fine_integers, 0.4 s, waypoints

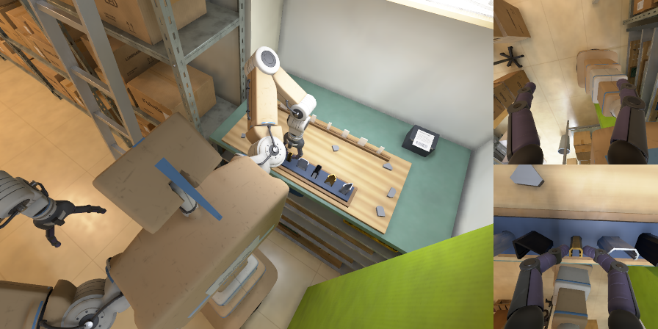R 69 -528 87, 1 -4 -100, -99 -16 0, 20, tips 0 -18 145, 0 18 146. L 318 258 255, 0 0 -100, 0 -100 0, 126, tips 0 75 146, 0 -74 147. Base. Camera -211 46 979, 37 -38 -85, -72 -70 0
6874,-52789,8681,23740,-20188,566,2031,0,-1850,14528,0,1842,14561,31760,25838,25488,-31415,-14,38,12610,0,7455,14602,0,-7401,14657,0,0,0

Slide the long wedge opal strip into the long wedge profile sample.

7011,-53218,12814,23740,-20192,568,1888,0,-1683,14440,0,1407,14472,31763,25808,25505,-31423,-16,22,12610,0,7455,14602,0,-7401,14657,-1,-2,2
